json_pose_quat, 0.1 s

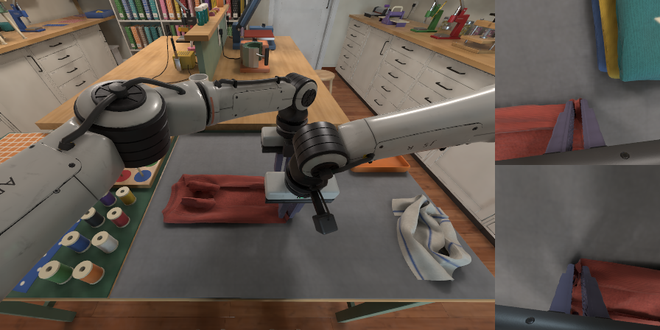R 392 -99 836, 19 0 -98, 0 100 0, 13. L 503 -100 836, -5 0 -100, 1 -100 0, 13. Base. Head 0 46. Camera 150 0 1257, 70 0 -72, 0 -100 0
{"right": {"position": [0.392, -0.099, 0.836], "rotation": [0.097, -0.003, 0.995, -0.002], "gripper": 0.013}, "left": {"position": [0.503, -0.100, 0.836], "rotation": [0.001, -1.000, -0.006, 0.024], "gripper": 0.013}, "base": [0.000, 0.000, 0.000], "head": [-0.001, 0.798]}

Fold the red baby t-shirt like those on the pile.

{"right": {"position": [0.392, -0.095, 0.832], "gripper": 0.007}, "left": {"position": [0.503, -0.096, 0.834], "rotation": [0.001, -1.000, -0.006, 0.028], "gripper": 0.006}, "head": [-0.001, 0.800]}
